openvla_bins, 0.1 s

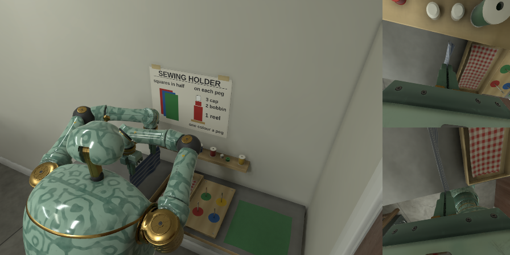R -275 204 1128, 0 84 54, 89 24 -38, 2. L -198 123 1256, -1 84 54, 90 24 -37, 2. Base. Camera 1749, 1 -85 -53

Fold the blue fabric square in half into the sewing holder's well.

138 128 125 128 127 128 1 136 127 125 128 128 128 1 128 128 128
